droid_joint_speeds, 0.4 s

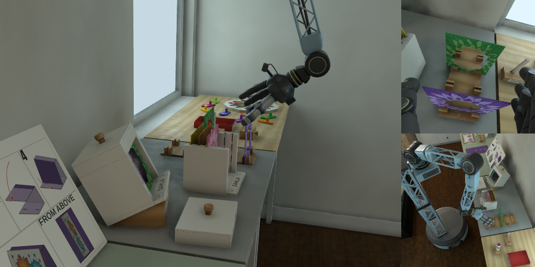R joints 56 79 -16 114 -41 -70 84, 395 -507 178, 72 -28 -64, -25 -96 14, 152, tips 0 -93 175, 30 91 177, 0 91 178, -30 90 178. Torso joints 855. Camera 766 1013 533, -13 -95 -27, -99 13 4

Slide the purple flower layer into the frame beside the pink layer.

[0.01, 0.03, 0.01, -0.03, 0.01, 0.00, -0.01, 0.05, 0.000, -0.001, 0.002, 0.000, -0.017, 0.001, 0.000, -0.017, 0.000, 0.000, 0.002, 0.000, 0.000]
